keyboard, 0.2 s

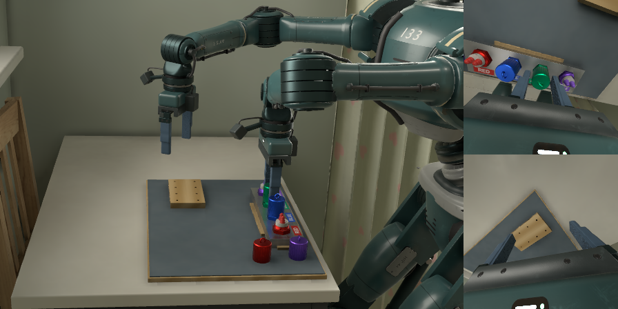R -100 504 1500, 0 100 0, 31 0 95, 110. L 111 553 1360, 0 100 0, -15 0 99, 42. Base. Camera 622, 2 33 94, 100 -5 0

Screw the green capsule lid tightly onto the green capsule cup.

L> q23
